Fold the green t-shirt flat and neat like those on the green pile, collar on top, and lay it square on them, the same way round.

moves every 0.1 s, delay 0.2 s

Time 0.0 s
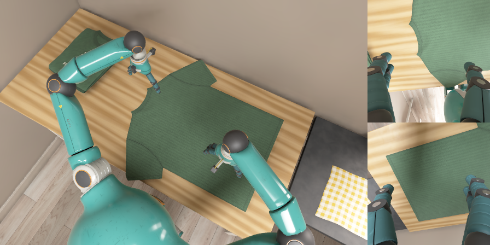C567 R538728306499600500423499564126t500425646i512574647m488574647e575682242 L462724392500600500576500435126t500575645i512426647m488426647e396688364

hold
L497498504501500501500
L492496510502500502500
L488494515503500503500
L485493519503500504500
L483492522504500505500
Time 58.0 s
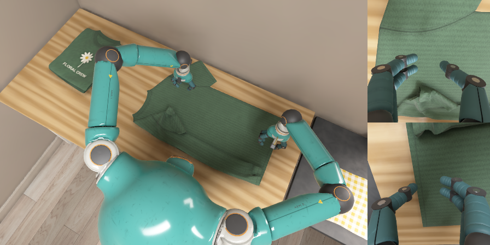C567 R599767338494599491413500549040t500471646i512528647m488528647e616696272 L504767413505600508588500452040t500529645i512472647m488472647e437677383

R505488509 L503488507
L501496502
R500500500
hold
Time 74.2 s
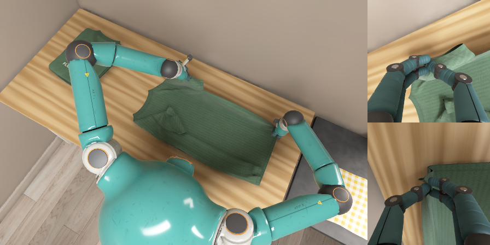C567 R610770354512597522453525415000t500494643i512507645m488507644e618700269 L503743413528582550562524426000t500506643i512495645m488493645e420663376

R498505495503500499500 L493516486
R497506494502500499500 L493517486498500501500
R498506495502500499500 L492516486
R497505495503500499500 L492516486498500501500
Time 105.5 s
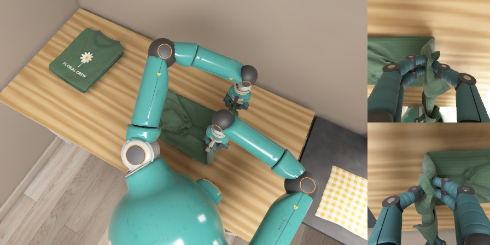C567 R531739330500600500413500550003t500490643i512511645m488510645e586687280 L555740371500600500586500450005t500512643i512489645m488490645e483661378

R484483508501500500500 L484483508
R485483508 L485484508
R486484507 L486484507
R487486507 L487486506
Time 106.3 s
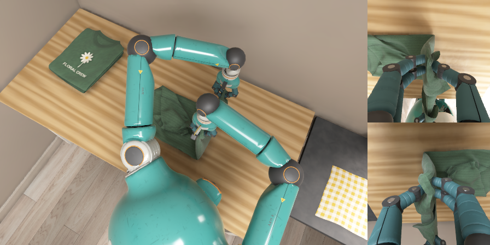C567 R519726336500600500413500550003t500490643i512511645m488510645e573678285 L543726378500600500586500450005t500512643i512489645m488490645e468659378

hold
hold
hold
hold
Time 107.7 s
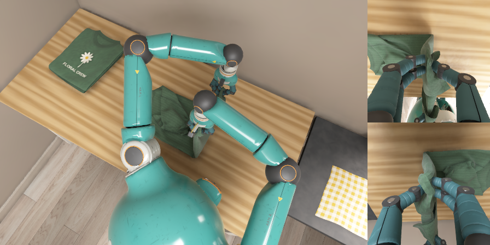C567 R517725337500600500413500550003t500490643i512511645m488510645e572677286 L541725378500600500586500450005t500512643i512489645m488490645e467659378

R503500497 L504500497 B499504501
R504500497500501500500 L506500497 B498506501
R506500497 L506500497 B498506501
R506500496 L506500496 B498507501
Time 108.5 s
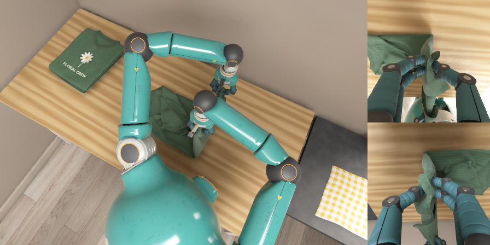C567 R517724337500600500413499550003t500490643i512511645m488510645e572677287 L542725378500600500587500450005t500512643i512489645m488490645e467657380

R510500494499501500500 L510500493 B496511502
R511500494 L511501494 B496511502
R511499492 L512500492 B496512502
R512499492 L513499491 B496513502
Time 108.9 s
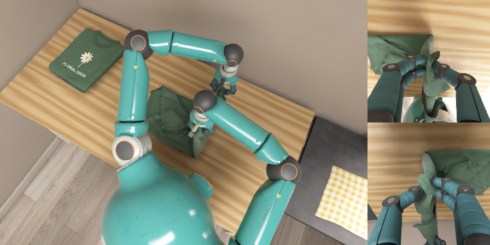C567 R518725337500600500414500550003t500490643i512511645m488510645e572678288 L541725378500600500586500450005t500512643i512489645m488490645e467657382

R513500492 L514500492 B496513502
R513501492 L514500492500501500500 B496514502
R514500491500501500500 L515500491 B495514502
R514500491 L515500491 B495515503
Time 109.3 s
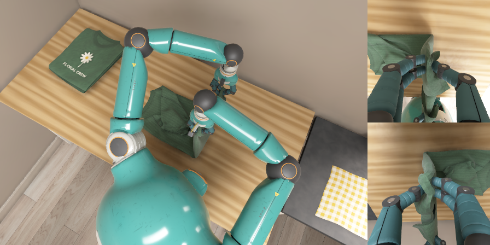C567 R517724337500600500413500550003t500490643i512511645m488510645e573679288 L541725379500600500587500450005t500512643i512489645m488490645e467656384

R514500490 L515500491 B495515503
R515500491 L515500490 B495515503
R516500491 L516500490500501499500e515496493 B495516502
R515500490500501500500 L516500490 B495516502
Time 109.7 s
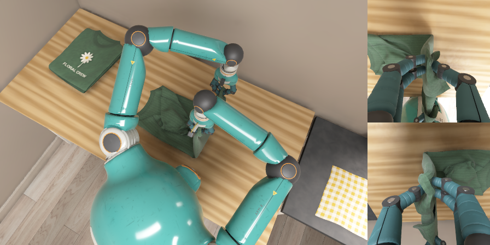C567 R517724337500600500413500550003t500490643i512511645m488510645e573680288 L541725378500600500587500450005t500512643i512489645m488490645e467656385

R515500490 L516499490 B495516503
R515500491 L516501490 B495516503
R516500490 L517500490500501500500 B495517503
R516500490499501500500 L517500490 B494517502
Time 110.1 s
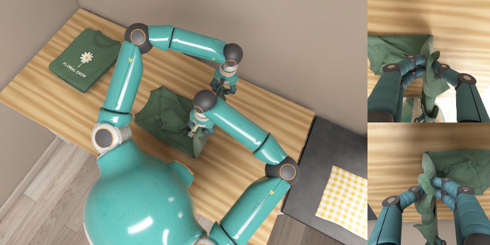C567 R517725337500600500413500550003t500490643i512511645m488510645e572680288 L541725378500600500587500450005t500512643i512489645m488490645e467655387

R516500490e512498486 L517499490 B494516503
R515499490 L516499489 B495516503
R516499490 L516500489 B495516503
R516500491500501500500 L517500490500501500500 B495516502
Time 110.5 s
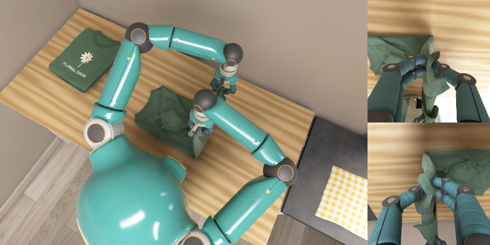C567 R517725337500600500413500550003t500490643i512511645m488510645e571680287 L541725379500600500587500450005t500512643i512489645m488490645e467656387

R515501490 L516500491 B495516502
R515500490 L515499490 B495516503
R515500490 L515500490 B495516503
R514500491500501500500 L516500491 B495515503
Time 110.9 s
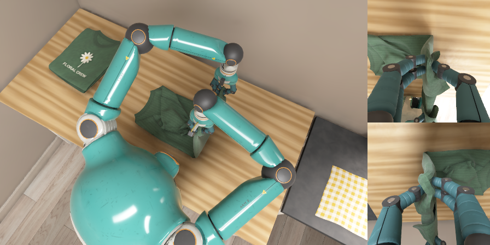C567 R517725337500600500413500550003t500490643i512511645m488510645e569681285 L541725379500600500587500450005t500512643i512489645m488490645e467657388

R514500492 L515500491500501500500 B495515502
R514500492 L514500491 B495514502
R513499492 L514500491 B496513502
R512499492500501500500 L513500492 B496513502
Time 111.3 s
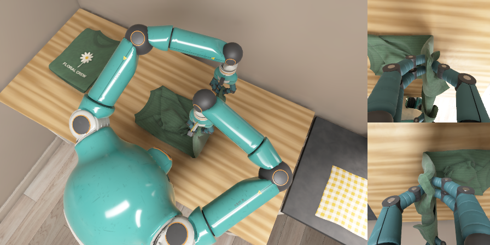C567 R517725337500600500413500550003t500490643i512511645m488510645e567682284 L541725379500600500586500450005t500512643i512489645m488490645e467659388

R512500492 L513500492 B496513502
R511501493 L512500493 B496512502
R510500493 L511499493501501500500 B496511502
R511500493 L511500493 B497510502
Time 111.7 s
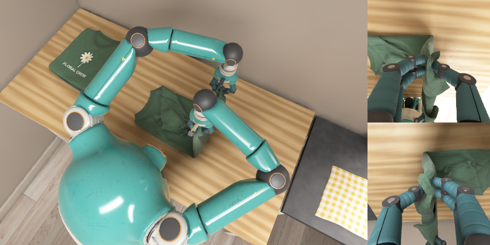C567 R517724337500600500413500550003t500490643i512511645m488510645e565683282 L541725379500600500587500450005t500512643i512489645m488490645e466660387

R510500494 L510500493 B497510502
R509500495 L509500495e507501492 B497509501
R507500496500501500500 L508500496e507501492 B497508501
R506499495 L507499495e506501493 B498507501
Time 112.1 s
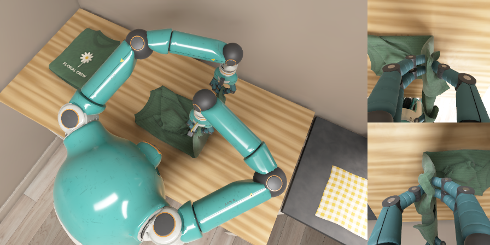C567 R517725338500600500413500550003t500490643i512511645m488510645e563684281 L541725379500600500587500450005t500512643i512489645m488490645e466662386

R507500495 L507500495e506502494 B498506501
R506500497 L506500497e505502495 B498506501
R505500498 L505500498e504502496 B498505501
R503500498 L503499498e503501497 B499504501
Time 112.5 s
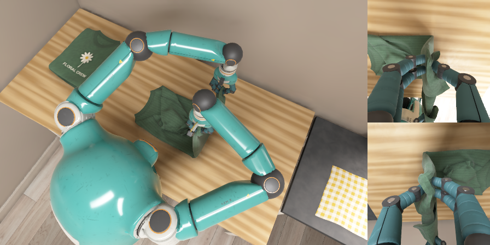C567 R517725337500600500413499550003t500490643i512511645m488510645e562684280 L541725379500600500587500450005t500512643i512489645m488490645e466662384

R502501498 L503501498500501500500e502502498 B499503501
R502499499 L503500498e501500498
R501499499
hold
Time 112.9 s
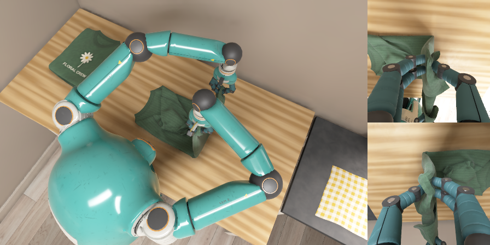C567 R517724338500600500413500550003t500490643i512511645m488510645e561684280 L541725379500600500586500450005t500512643i512489645m488490645e466663384

hold
hold
hold
hold
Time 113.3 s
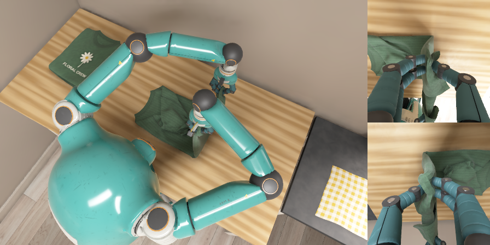C567 R517724337500600500413500550003t500490643i512511645m488510645e561684280 L541725379500600500586500450005t500512643i512489645m488490645e466663384

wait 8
R496503502 L497503501
R493507503e498496504 L493507503
R491510505e497492504 L490510505
R489510506e496495507 L489510506
R488510506 L489511506
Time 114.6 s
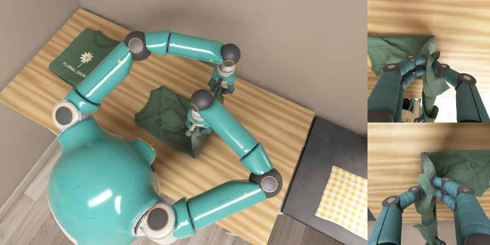C567 R514727339500600500413500550003t500490643i512511645m488510645e560683281 L538727380500600500586500450005t500512643i512489645m488490645e464663387

R488512506 L488513506
R487513507 L487514506
R486514507 L485513507
R485515507 L485514508
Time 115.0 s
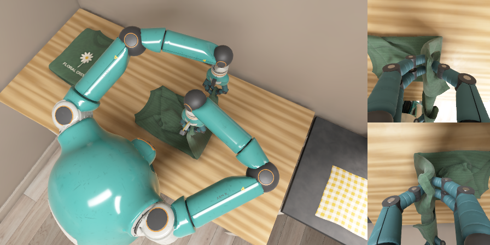C567 R509732342500600500413500550003t500490643i512511645m488510645e558684286 L533733383500600500586500450005t500512643i512489645m488490645e459663391

R484515508 L484515508
R484516508 L484516508
R483516508 L483517508
R482517509 L482518508
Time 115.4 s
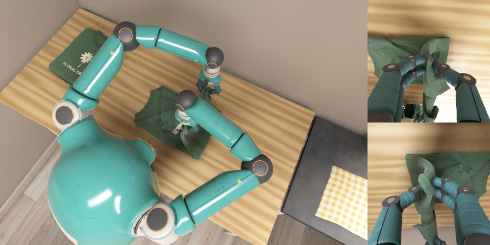C567 R502739345500600500413500550003t500490643i512511645m488510645e556687293 L526739386500600500586500450005t500512643i512489645m488490645e454663397

R482518510 L482518509
R482518509 L482517510
R481518509 L481518509
R481518510 L481519509
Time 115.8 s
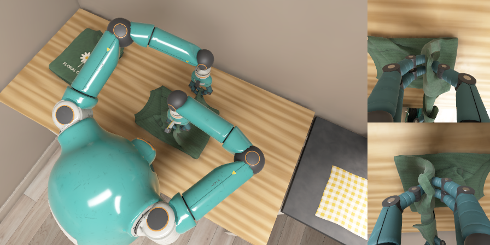C567 R495747349500600500413500550003t500490643i512511645m488510645e551692300 L518747390500600500586500450005t500512643i512489645m488490645e448665402

R481518510 L481518509
R481518509 L481518509e488503508
R481518509 L481518509e490503507
R482518509 L482518509
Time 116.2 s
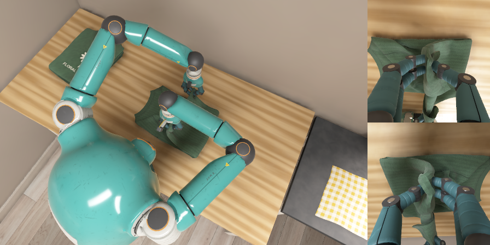C567 R486754353500600500413500550003t500490643i512511645m488510645e546696308 L510755394500600500586500450005t500512643i512489645m488490645e442667406

R482518509 L482518509
R483516509 L483517509
R483516509 L482517508
R483516508 L483516508
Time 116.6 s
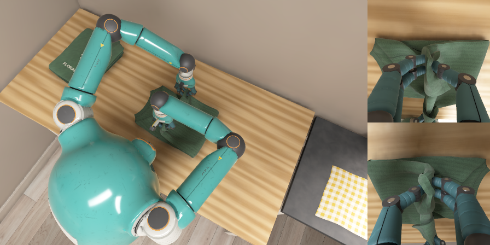C567 R478762357500600500413500550003t500490643i512511645m488510645e539701314 L503763398500600500586500450005t500512643i512489645m488490645e437669410

R484516508 L484515508
R485515508 L485515508
R486514507 L485515507
R486513506 L487513506
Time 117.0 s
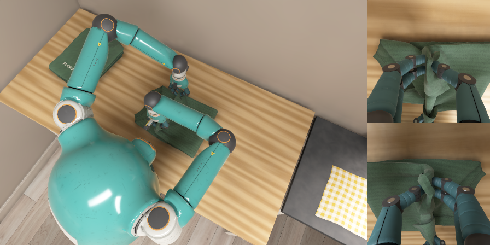C567 R472769361500600500413500550003t500490643i512511645m488510645e533705319 L496769402500600500586500450005t500512643i512489645m488490645e432672413

R487512506 L487512506
R488511506 L488512506
R489511506 L489511506
R491510505 L490509505e496501501
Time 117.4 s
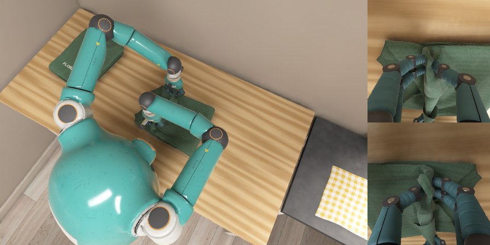C567 R466774363500600500413500550003t500490643i512511645m488510645e528709322 L490775404500600500586500450005t500512643i512489645m488490645e429674415

R492508504 L492508503
R495504502 L496504502
hold
R500500500
